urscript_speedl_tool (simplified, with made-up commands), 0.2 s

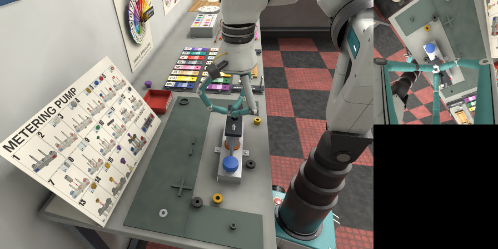R 84 364 419, 0 100 -1, -35 0 94, 15, tips 0 -12 167, 13 8 168, -12 8 168. Base. Camera 550, -5 66 75, 100 7 0

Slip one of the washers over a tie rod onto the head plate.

speedl(in_tool([-0.030, 0.014, 0.034, -0.01, -0.01, 0.03]), a=5)
rq_move(255)
set_thumb([0.000, 0.000, 0.000])
set_index([0.000, 0.000, 0.000])
set_middle([0.000, 0.000, 0.000])
set_base([0.000, 0.000, 0.00])
